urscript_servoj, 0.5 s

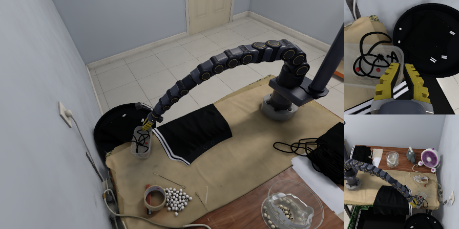R joints 21 29 -3 9 -11 6 25, 664 -207 61, 62 -22 -75, -47 -88 -12, 2. Camera 740 438 802, -22 -64 -74, -89 43 -11
servoj([0.3690, 0.5033, -0.0573, 0.1546, -0.1886, 0.1017, 0.4399])
rq_move(248)

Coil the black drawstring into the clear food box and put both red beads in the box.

servoj([0.3646, 0.4977, -0.0539, 0.1658, -0.1924, 0.0941, 0.4440])
rq_move(255)
